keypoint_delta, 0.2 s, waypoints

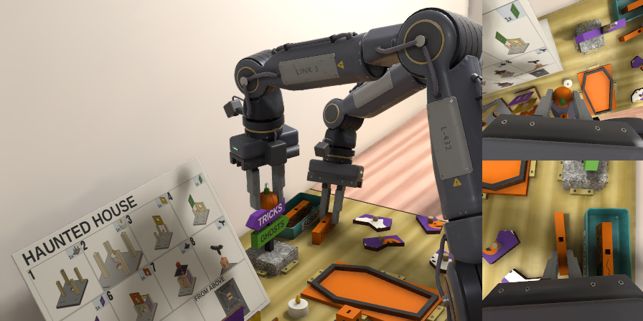R 151 779 1524, -18 91 -37, -89 0 45, 15. L 14 585 1230, 0 100 -1, 86 0 52, 35. Base. Camera 803, -2 38 92, 100 5 0

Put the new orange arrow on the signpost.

R500496501495500502507500496 L500500500494500496507500504 B500500500
